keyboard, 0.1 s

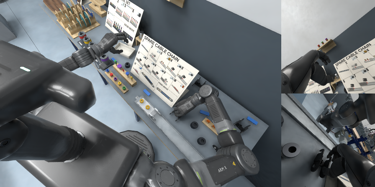R 215 770 271, -15 97 21, -82 0 -57, 22, tips 15 21 124, 15 72 125, 6 44 75, -10 40 66, -21 39 60. L -110 487 546, 50 71 50, -50 71 -50, 41, tips 15 -19 124, 24 -75 125, 6 -74 125, -10 -40 66, -22 -39 59. Base. Camera 817, -3 88 46, 100 3 0

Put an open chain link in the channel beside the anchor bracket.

R> f6
